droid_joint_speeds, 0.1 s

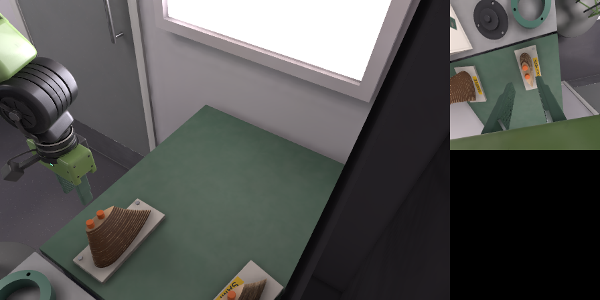R joints 19 16 124 0 40 110, 595 -182 270, 0 0 -100, -78 62 0, 40. Torso joints 605. Camera 816 -636 827, 11 71 -70, 99 -11 4

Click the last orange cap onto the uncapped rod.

done
